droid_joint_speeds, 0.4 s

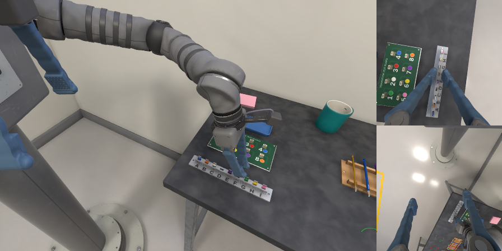R joints 115 34 -76 123 -101 125 -140, 327 -94 1189, 0 0 -100, -18 98 0, 124. L joints 74 24 -77 87 -147 94 12, 649 51 921, 35 -14 -93, -37 -93 0, 14. Camera 533 -263 1364, -7 72 -69, 99 12 3

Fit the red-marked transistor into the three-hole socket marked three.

[0.00, 0.00, 0.00, 0.00, 0.00, 0.00, 0.00, 0.00, -0.05, -0.02, -0.01, -0.06, -0.01, -0.06, 0.00, 0.89]
